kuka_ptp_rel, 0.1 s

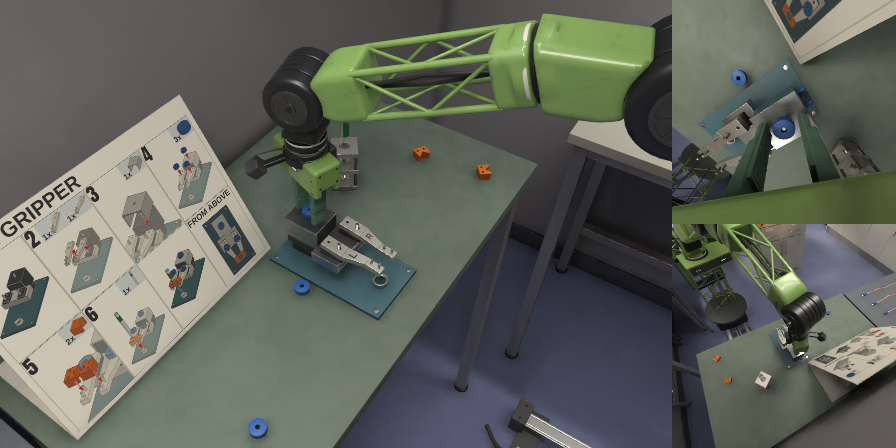R joints -1 60 49 0 70 124, 1132 10 92, 0 0 -100, 84 -54 0, 35. Torso joints 623. Base. Camera 821 670 844, 26 -63 -73, -93 -36 -1

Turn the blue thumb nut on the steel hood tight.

PTP_REL {A1 0.00, A2 -0.04, A3 0.06, A4 0.01, A5 -0.06, A6 -8.74}
